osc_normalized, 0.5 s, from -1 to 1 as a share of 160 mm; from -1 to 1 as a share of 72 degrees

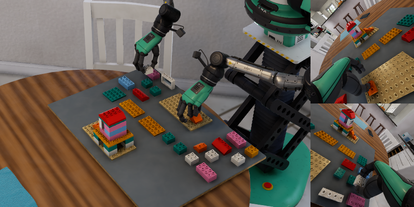R 469 -225 86, 0 0 -100, 100 -6 0, 27, tips 16 26 124, 23 68 125, 6 68 125, -10 43 56, -22 42 51. L 490 62 57, -1 0 -100, -100 1 1, 39, tips 18 -20 125, 24 -74 126, 6 -75 125, -10 -41 66, -21 -39 60. Base. Camera 1375 1079 1162, -46 -64 -62, -81 58 1

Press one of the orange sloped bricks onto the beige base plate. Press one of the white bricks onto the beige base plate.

[0.000, 0.000, 0.000, 0.000, 0.000, 0.000, 0.74, 0.000, 0.000, 0.000, 0.000, 0.000, 0.000, 0.000, 0.000, 0.000, 0.000, 0.000, 0.000, 0.000, 0.000, 0.000, 0.001, 0.003, -0.184, 0.000, 0.000, 0.000, 0.18, -0.015, 0.008, 0.000, 0.000, 0.000, 0.000, 0.000, 0.000, 0.000, 0.000, 0.000, 0.000, 0.000, 0.000, 0.000, 0.000, 0.000, 0.000]
